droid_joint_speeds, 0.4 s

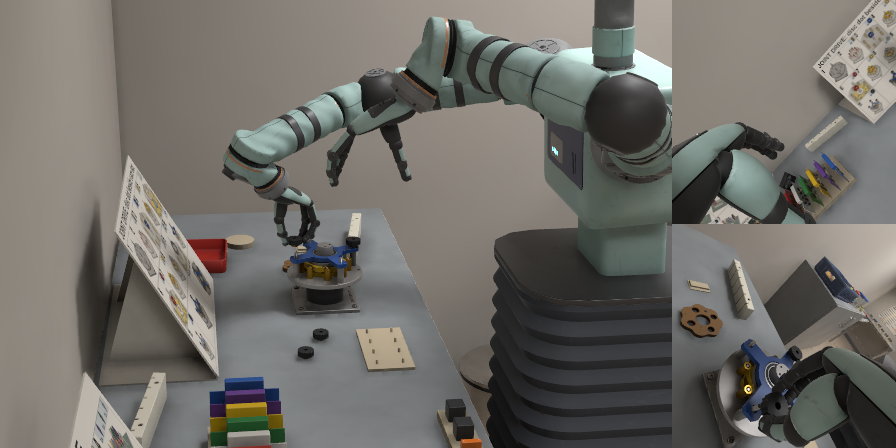R joints 79 34 -80 53 155 -148 -112, 507 -226 142, 0 0 -100, -89 -45 0, 21, tips 13 22 105, 18 55 105, 3 55 105. L joints 100 88 -70 126 110 -91 91, 437 240 404, 0 0 -100, -100 0 0, 81, tips 13 10 103, 18 -89 104, 3 -90 105. Torso joints 306. Base. Camera 646 1688 859, -11 -94 -34, -99 11 0

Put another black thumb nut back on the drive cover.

[-0.04, 0.01, -0.03, 0.12, -0.26, 0.13, -0.31, 0.92, 0.000, 0.000, 0.000, 0.000, 0.000, 0.000, 0.000, 0.000, 0.000, -0.01, 0.00, 0.00, 0.00, -0.01, 0.01, 0.00, 0.00, 0.000, 0.000, 0.000, 0.000, 0.000, 0.000, 0.000, 0.000, 0.000, 0.002, 0.000, 0.000, 0.000]
